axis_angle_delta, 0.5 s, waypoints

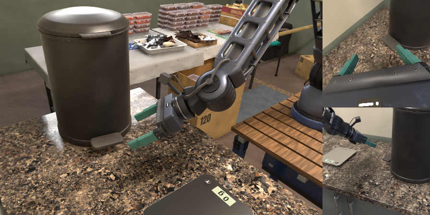R 271 763 136, 53 64 -55, 77 -63 0, 110. Camera -191 1058 537, 67 -54 -52, -61 -79 4

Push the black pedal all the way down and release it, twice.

position: -1.2 -0.2 0.3; rotation: -0.60 0.19 -0.78 0.2
